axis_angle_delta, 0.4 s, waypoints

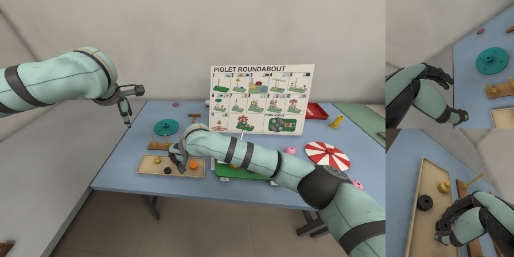R 523 155 17, 0 0 -100, 49 87 0, 23, tips 13 20 105, 20 55 106, 5 56 105. L 534 300 209, 0 0 -100, -84 -54 1, 50, tips 12 -8 105, 20 -71 105, 5 -71 105. Base. Head 11 26. Camera 229 19 469, 73 17 -67, 18 -98 -5

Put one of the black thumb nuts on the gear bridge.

right position: -0.1 0.0 0.7; gripper: 0.6; thumb: 0.1 0.8 -0.2; index: -0.1 -0.2 -0.2; middle: 0.0 -0.4 -0.1
left position: 0.0 0.0 0.0; gripper: 5.0; thumb: 0.0 0.0 0.0; index: 0.0 0.1 0.0; middle: 0.0 0.0 0.0
base: 0.0 0.0 0.0
